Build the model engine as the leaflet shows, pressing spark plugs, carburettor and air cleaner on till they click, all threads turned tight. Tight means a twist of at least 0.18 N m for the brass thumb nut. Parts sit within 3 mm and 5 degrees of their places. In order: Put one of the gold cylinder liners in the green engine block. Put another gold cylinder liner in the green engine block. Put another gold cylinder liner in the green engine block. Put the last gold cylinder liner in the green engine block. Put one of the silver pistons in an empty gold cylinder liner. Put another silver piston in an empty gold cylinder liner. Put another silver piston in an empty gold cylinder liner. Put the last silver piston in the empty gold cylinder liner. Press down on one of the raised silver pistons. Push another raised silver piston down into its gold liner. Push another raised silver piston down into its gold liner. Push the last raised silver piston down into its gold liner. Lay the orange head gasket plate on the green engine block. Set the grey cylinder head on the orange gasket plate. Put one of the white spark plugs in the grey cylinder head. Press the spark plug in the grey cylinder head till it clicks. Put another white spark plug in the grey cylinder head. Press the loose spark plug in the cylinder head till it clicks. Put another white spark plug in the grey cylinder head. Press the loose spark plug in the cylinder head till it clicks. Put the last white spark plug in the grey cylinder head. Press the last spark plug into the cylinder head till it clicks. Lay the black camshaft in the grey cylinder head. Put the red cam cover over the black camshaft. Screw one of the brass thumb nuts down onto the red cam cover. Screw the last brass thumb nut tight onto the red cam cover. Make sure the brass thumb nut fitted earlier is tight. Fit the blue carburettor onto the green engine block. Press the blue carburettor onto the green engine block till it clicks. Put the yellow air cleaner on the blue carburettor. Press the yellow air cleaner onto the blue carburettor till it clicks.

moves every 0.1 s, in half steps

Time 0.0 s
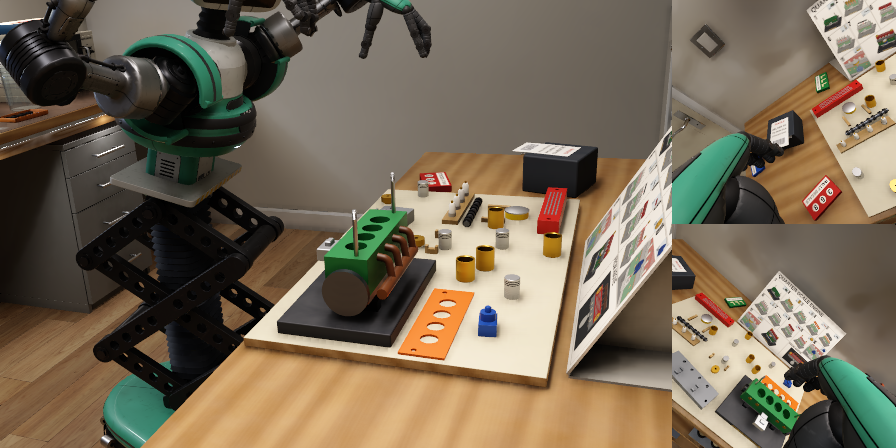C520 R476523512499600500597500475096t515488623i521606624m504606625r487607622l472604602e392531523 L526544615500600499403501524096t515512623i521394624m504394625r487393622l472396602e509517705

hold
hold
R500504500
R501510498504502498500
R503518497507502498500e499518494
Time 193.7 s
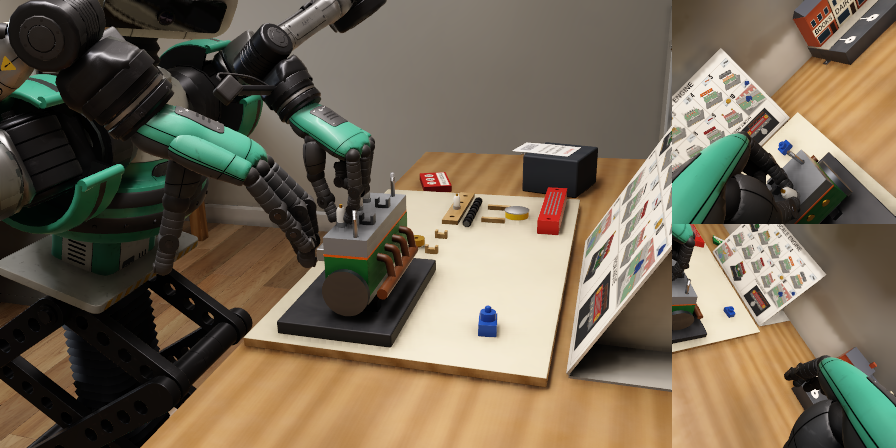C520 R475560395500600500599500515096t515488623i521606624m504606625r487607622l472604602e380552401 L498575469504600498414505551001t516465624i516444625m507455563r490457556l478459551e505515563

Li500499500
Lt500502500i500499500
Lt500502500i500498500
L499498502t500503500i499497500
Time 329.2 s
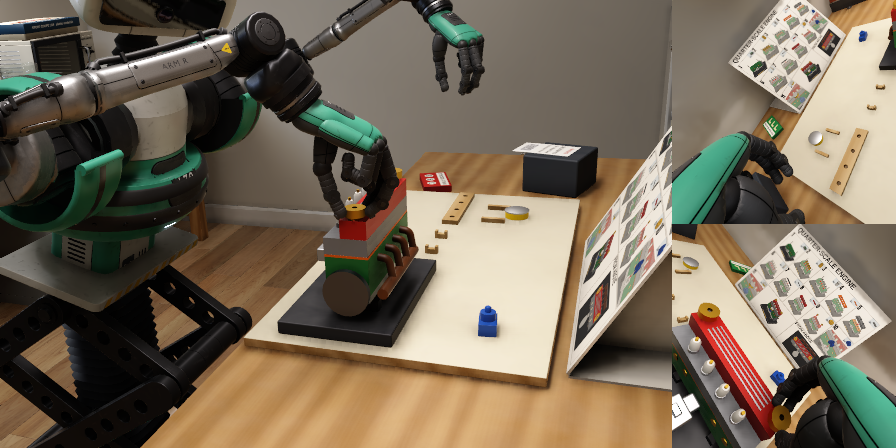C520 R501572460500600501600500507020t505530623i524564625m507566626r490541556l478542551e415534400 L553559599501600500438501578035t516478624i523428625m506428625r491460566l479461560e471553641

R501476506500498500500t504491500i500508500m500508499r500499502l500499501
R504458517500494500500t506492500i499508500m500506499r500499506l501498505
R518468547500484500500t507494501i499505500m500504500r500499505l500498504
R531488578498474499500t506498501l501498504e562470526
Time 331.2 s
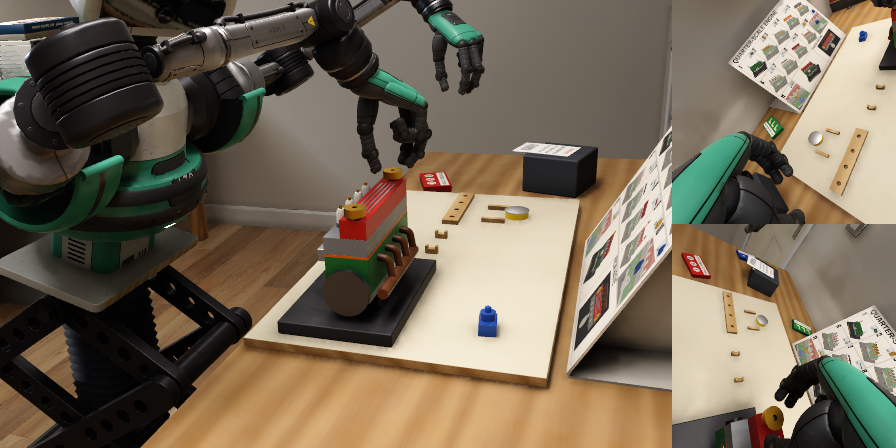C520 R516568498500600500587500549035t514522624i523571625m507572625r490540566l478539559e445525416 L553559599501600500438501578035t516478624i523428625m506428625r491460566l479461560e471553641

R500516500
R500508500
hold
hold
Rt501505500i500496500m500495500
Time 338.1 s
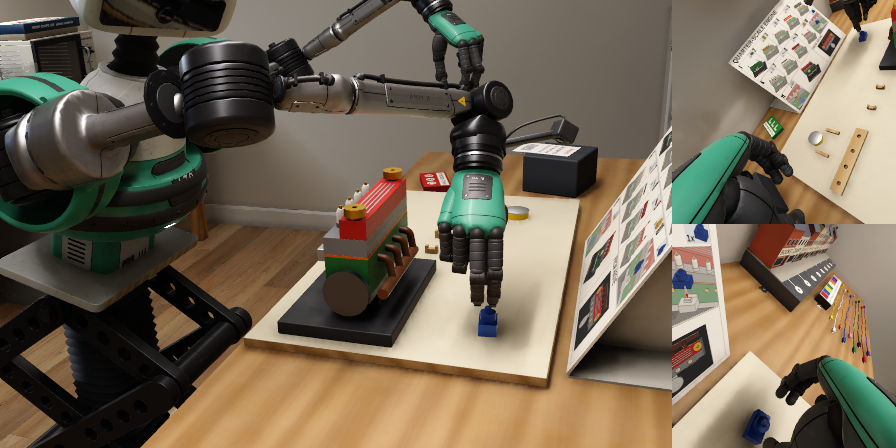C520 R540597454499600500478500403043t515518624i524575625m506576625r490540566l479539560e470534445 L553559599501600500438501578035t516478624i523428625m506428625r490460566l479461560e471553641

R506524502500498497500e503504505
R506534502
R504536501498500499500
R502536501
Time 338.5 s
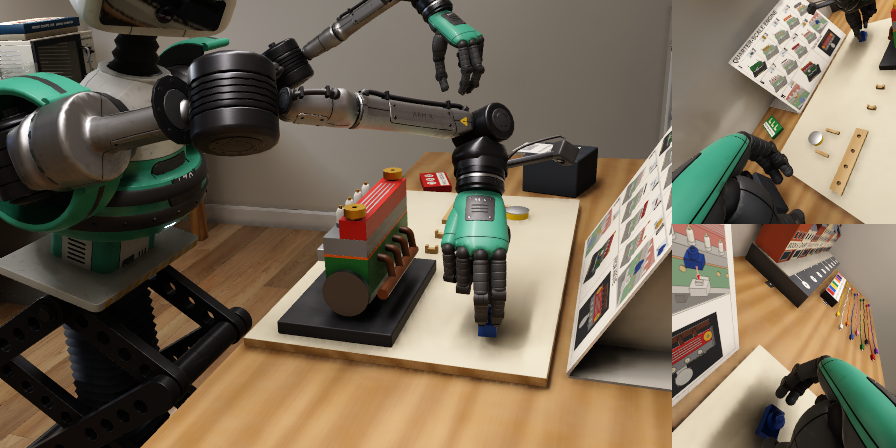C520 R541605454500600499478499402043t515518624i524575625m506576625r490540566l479539560e471537446 L553559599501600500438501578035t516478624i523428625m506428625r491460566l479461560e471553641

R502528501
R500522500
R500514500
R500508500
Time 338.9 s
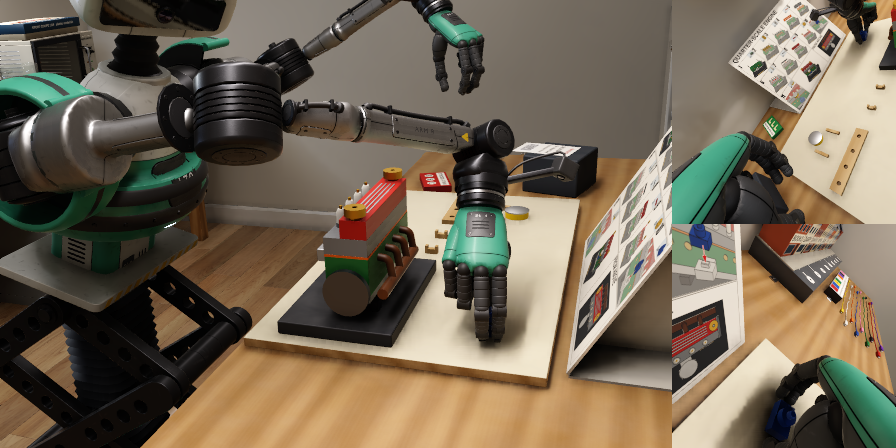C520 R542609454500600499478499402043t515518624i524575625m506576625r490540566l479539560e472540447 L553559599501600500438501578035t516478624i523428625m506428625r491460566l479461560e471553641

hold
hold
R498500499t500504500i500496500m500495500
hold
hold
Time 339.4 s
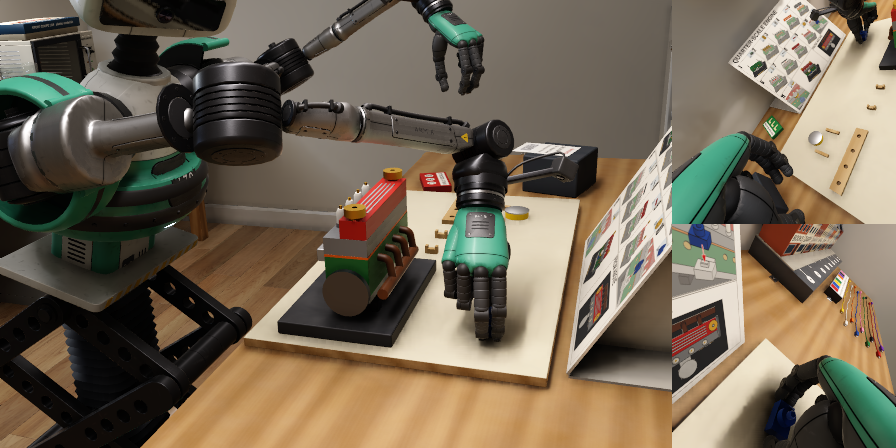C520 R541609454500600499478499402037t515520624i524572625m506572625r490540566l479539560e472540446 L553559599501600500438501578035t516478624i523428625m506428625r491460566l479461560e471553641

Rt500504500i500496500m500495500
R500500500m500495500
Rt500504500i500496500m500495500
Rt500499500i500496500m501500500
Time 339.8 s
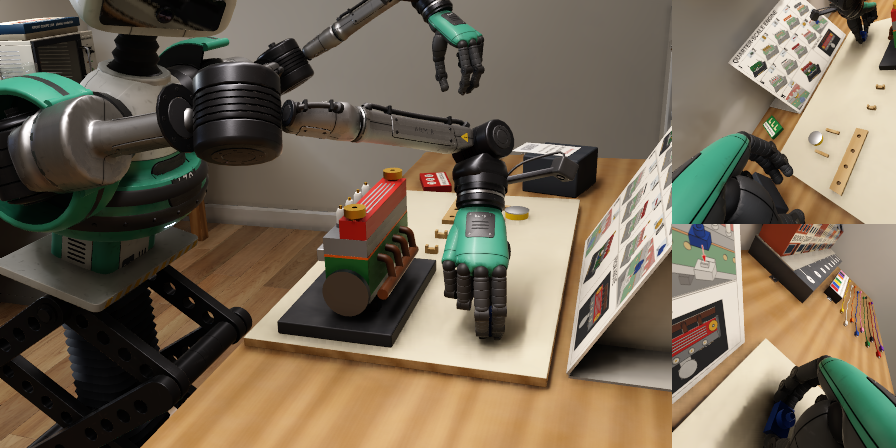C520 R541609454500600499478499402032t515522624i524569625m506568625r490540566l479539560e472540446 L553559599501600500438501578035t516478624i523428625m506428625r491460566l479461560e471553641

Rm500501500
Rt501513498i499496499m500494498r500500499l500500499
R500498500t503528492i499490497m499487495r500500497l500500497
R500488500t504538486i498485495m499482493l501500497
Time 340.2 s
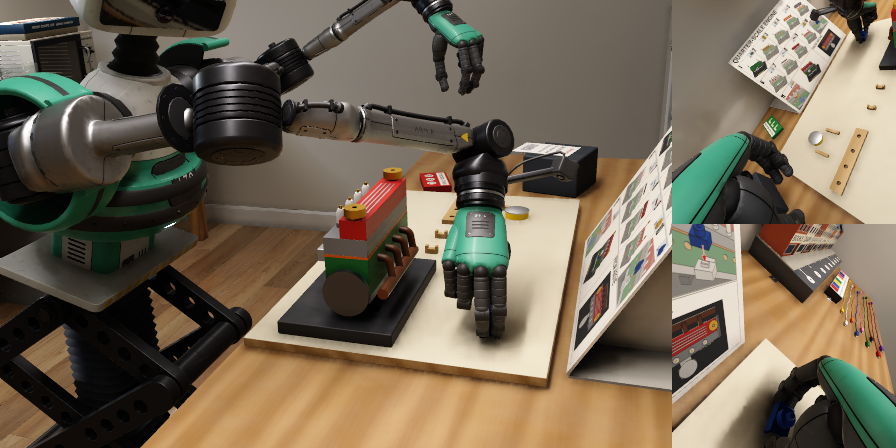C520 R542609454500600499478499402029t515524624i524568625m506567625r490540564l479539558e472540446 L553559599501600500438501578035t516478624i523428625m506428625r491460566l479461560e471553641

R500472500i498484495r500500497
R497446500i498482494m499481492r500500497l501501497
R496424502e490462499
R489410507500502500500r500500497e486452501
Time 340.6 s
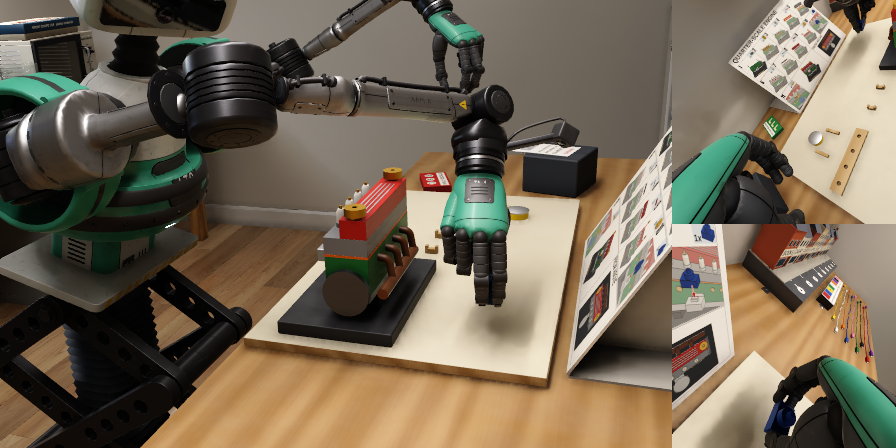C520 R541596455501600499478499402028t515525624i525567625m506567625r490540561l479540555e470534446 L553559599501600500438501578035t516478624i523428625m506428625r491460566l479461560e471553641

R480404512500504500500r500500497l500500498e484450497
R465408520500506500500t503532488i497484495m499483493l500500498e478450495
R450418529500506500500t503533488i497483495m499482493r500501497l500500498
R437434538502504501500t503535486i497482494m499481492l500501498e471450488
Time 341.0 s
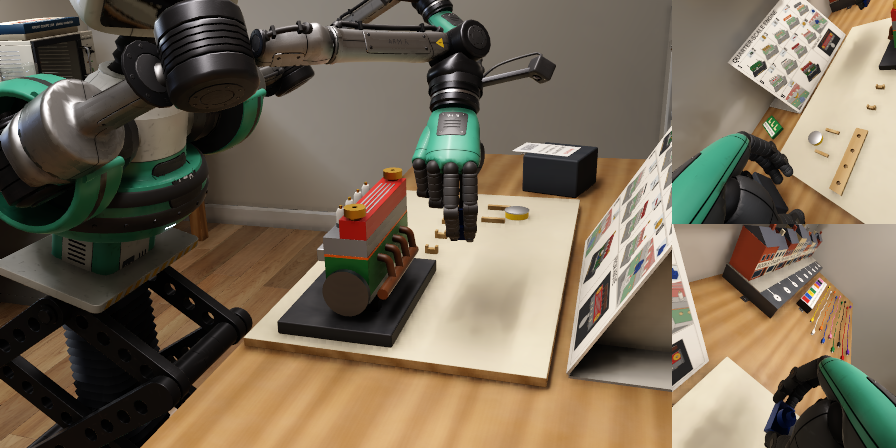C520 R533577460501600499474500403028t515525624i524568625m506567625r491540558l479540552e465523445 L553559599501600500438501578035t516478624i523428625m506428625r491460566l479461560e471554641

R429444545502504501500e462432502
R421456548500504500500r499501499e457428508
R417464550499506502500e460440511
R419464550500506503500r499501499l500501499e459446512
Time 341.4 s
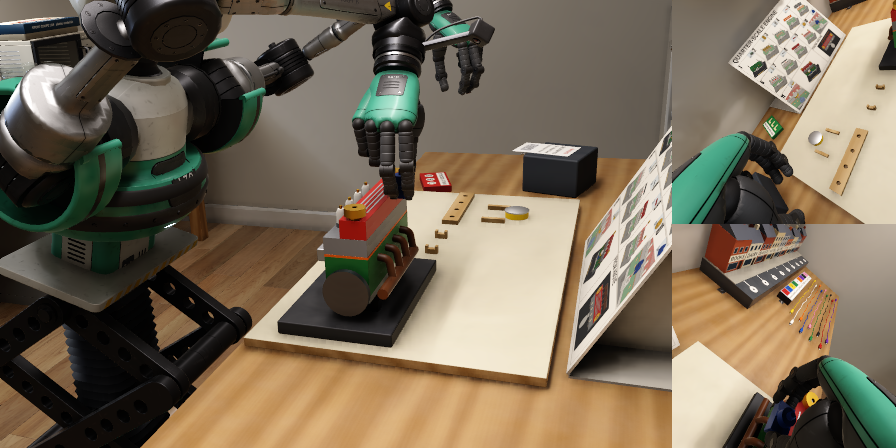C520 R515568471501600499471499404027t515525624i524567625m505567625r490541557l479541551e456509445 L553559599501600500438501578035t516478624i523428625m506428625r490460566l479461560e471553641

R419468550e462456508
R417478550502504501500e469468503
R417496550502506501500r500502500e476476504
R431532542502506501500
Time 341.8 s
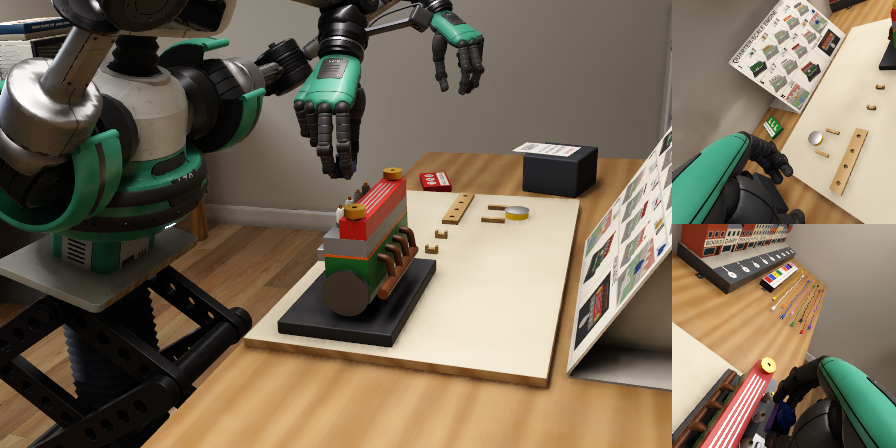C520 R498565481502600499468500405027t515525624i524567625m505567625r490542556l478542551e449501446 L553559599501600500438501578035t516478624i523428625m506428625r491460566l479461560e471553641

R450566531500506503500
R475586518
R492586506502502501500
R499566502
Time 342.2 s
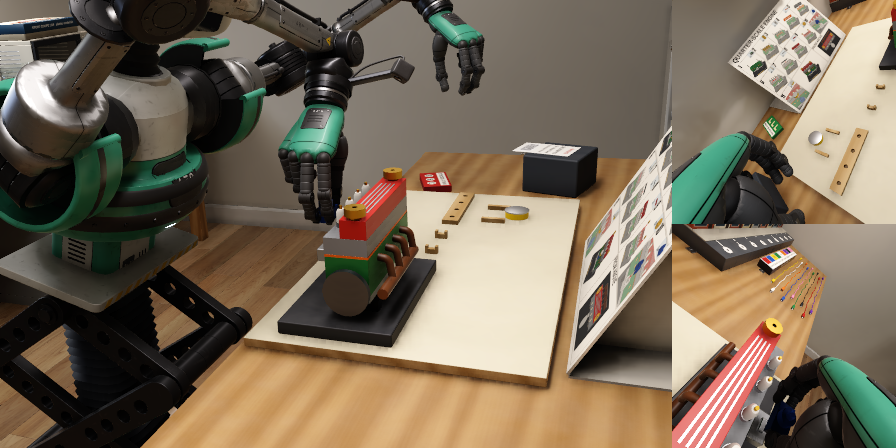C520 R493582485501600499466500406027t515525624i524567625m505567625r490543556l478542551e453505447 L553559599501600500438501578035t516478624i523428625m506428625r491460566l479461560e471553641

R498542499
R498520499t502531489i497484495m500483493r500500499
Rt501524492i497487496m500486495
hold
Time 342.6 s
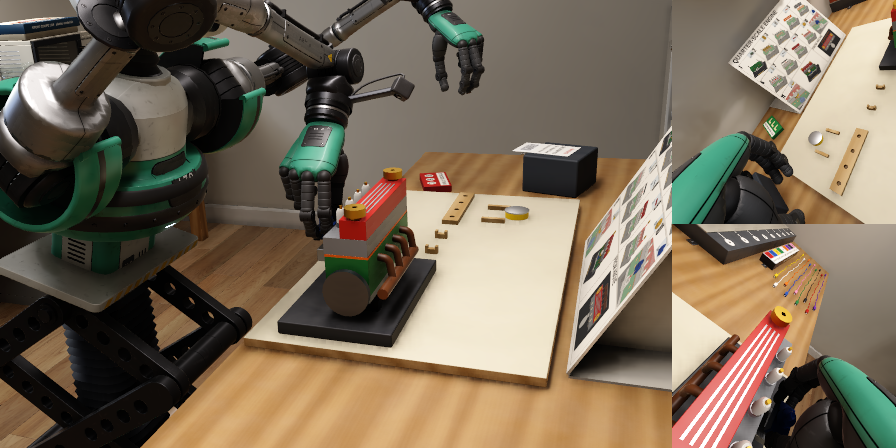C520 R493586484501600500466500406028t515524624i523568625m506567625r490543556l478542550e455507447 L553559599501600500438501578035t516478624i523428625m506428625r491460566l479461560e471553641

hold
R503502500500494500500m500487495
R506506499499490502500
R504506498
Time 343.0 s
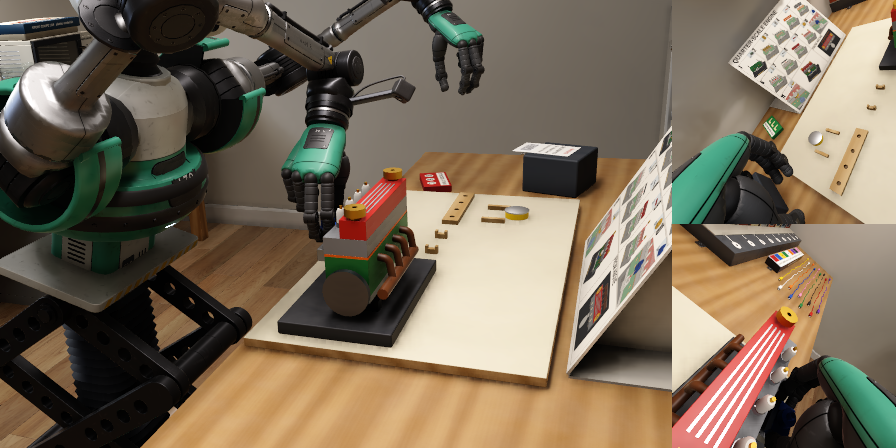C520 R494587484500600499470499405028t515524624i523568625m506567625r490543556l478542550e455507447 L553559599501600500438501578035t516478624i523428625m506428625r490460566l479461560e471553641

R501502498498498499500
Rt501527492m500486495
Ri499486496m500486494
R500498500t502529491m499485494
